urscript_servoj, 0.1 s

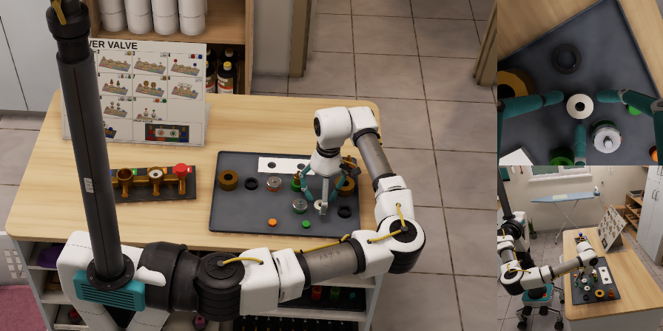R joints 86 64 -79 90 -94 94 75, 547 -358 24, 0 0 -100, -64 77 0, 50, tips 0 -32 200, 27 16 199, -27 16 200. Torso joints 302. Base. Camera -690 -415 1495, 66 14 -74, 21 -98 1
servoj([1.5072, 1.1174, -1.3830, 1.5656, -1.6368, 1.6368, 1.3163])
rq_move(183)
set_thumb([0.000, -0.032, 0.200])
set_index([0.027, 0.016, 0.199])
set_middle([-0.027, 0.016, 0.200])
set_torso([0.302])
set_base([0.000, 0.000, 0.0000])

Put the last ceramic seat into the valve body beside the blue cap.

servoj([1.4950, 1.1189, -1.3857, 1.5661, -1.6415, 1.6224, 1.3153])
set_index([0.027, 0.015, 0.200])
set_base([0.000, 0.000, 0.0001])
